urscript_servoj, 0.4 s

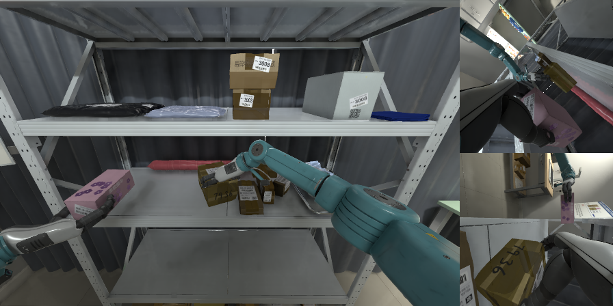R joints 90 7 -74 46 107 -53 -96, 664 35 92, 63 22 -74, -34 94 -1, 96, tips 13 -25 116, 20 120 116, 3 116 120. L joints -17 54 31 122 -55 31 30, 470 364 152, 100 -1 9, 1 100 0, 69, tips 15 -6 125, 21 -89 126, 4 -90 125. Torso joints 380. Base. Head 0 22. Camera 138 0 425, 93 0 -37, 0 -100 0
servoj([1.5736, 0.1165, -1.2926, 0.7963, 1.8622, -0.9272, -1.6713]) # right
rq_move(0) # right
set_thumb([0.013, -0.025, 0.116]) # right
set_index([0.020, 0.120, 0.116]) # right
set_middle([0.003, 0.116, 0.120]) # right
servoj([-0.3008, 0.9389, 0.5339, 2.1226, -0.9584, 0.5403, 0.5283]) # left
rq_move(72) # left
set_thumb([0.015, -0.006, 0.125]) # left
set_index([0.021, -0.089, 0.126]) # left
set_middle([0.004, -0.090, 0.125]) # left
set_torso([0.380])
set_base([0.000, 0.000, 0.0000])
set_head([0.0015, 0.3789])

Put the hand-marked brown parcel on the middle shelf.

servoj([1.5732, 0.1162, -1.2955, 0.8006, 1.8597, -0.9261, -1.6691]) # right
set_thumb([0.013, -0.031, 0.112]) # right
set_index([0.021, 0.123, 0.113]) # right
set_middle([0.004, 0.120, 0.116]) # right
servoj([-0.3002, 0.9374, 0.5346, 2.1229, -0.9579, 0.5410, 0.5266]) # left
rq_move(112) # left
set_thumb([0.016, -0.036, 0.122]) # left
set_index([0.021, -0.069, 0.125]) # left
set_middle([0.004, -0.081, 0.124]) # left
set_base([0.000, 0.000, 0.0002])
